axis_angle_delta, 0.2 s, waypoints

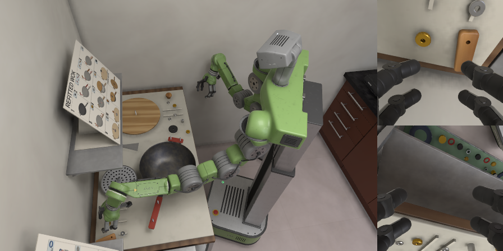R 416 -404 66, 23 32 -92, -82 58 0, 66, tips 18 -41 142, 18 41 143, -18 41 142, -18 -41 143. L 618 588 112, 29 25 -92, -65 76 0, 42, tips 18 29 147, 18 -29 146, -18 -29 147, -18 29 147. Base. Camera 170 883 1327, 16 -61 -78, -96 -29 2

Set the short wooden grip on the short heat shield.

right position: 0.0 0.0 0.0; rotation: -0.37 0.91 -0.18 0.1; gripper: 6.6; thumb: 0.0 0.0 0.0; index: 0.0 0.0 0.0; middle: 0.0 0.0 0.1; ring: 0.0 0.0 0.0
left position: -0.2 2.7 -1.6; gripper: 4.3; thumb: 0.0 0.0 0.0; index: 0.0 0.0 0.0; middle: 0.0 0.0 0.0; ring: 0.0 0.0 0.0
base: 0.0 0.0 0.0
